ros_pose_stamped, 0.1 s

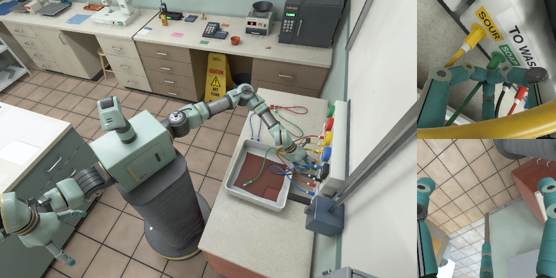R 218 -344 441, 0 0 -100, 57 82 0, 142, tips 0 -82 147, 71 41 147, -71 41 147. L 540 626 107, 68 26 -68, 65 20 73, 1, tips 0 8 131, 8 -2 135, -8 -1 135. Base. Camera 679 -77 1132, -50 35 -79, 66 75 -8
right_pose: {position: {x: 0.2178, y: -0.3437, z: 0.4407}, orientation: {x: 0.300, y: 0.954, z: 0.001, w: 0.000}}
right_gripper: {position: 0.1421}
right_thumb: {thumb_x: 0.0000, thumb_y: -0.0818, thumb_z: 0.1467}
right_index: {index_x: 0.0707, index_y: 0.0408, index_z: 0.1467}
right_middle: {middle_x: -0.0707, middle_y: 0.0408, middle_z: 0.1467}
left_pose: {position: {x: 0.5395, y: 0.6263, z: 0.1065}, orientation: {x: 0.538, y: 0.742, z: 0.335, w: 0.218}}
left_gripper: {position: 0.0007}
left_thumb: {thumb_x: 0.0000, thumb_y: 0.0083, thumb_z: 0.1313}
left_index: {index_x: 0.0081, index_y: -0.0021, index_z: 0.1347}
left_middle: {middle_x: -0.0083, middle_y: -0.0009, middle_z: 0.1350}
base: {forward: 0.0000, left: 0.0000, turn_left: 0.000}

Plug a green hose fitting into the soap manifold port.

right_pose: {position: {x: 0.2182, y: -0.3435, z: 0.4407}, orientation: {x: 0.300, y: 0.954, z: 0.001, w: 0.000}}
left_pose: {position: {x: 0.5407, y: 0.6270, z: 0.1068}, orientation: {x: 0.537, y: 0.743, z: 0.335, w: 0.218}}
left_gripper: {position: 0.0000}
left_thumb: {thumb_x: 0.0000, thumb_y: 0.0148, thumb_z: 0.1313}
left_index: {index_x: 0.0091, index_y: -0.0051, index_z: 0.1302}
left_middle: {middle_x: -0.0088, middle_y: -0.0049, middle_z: 0.1305}
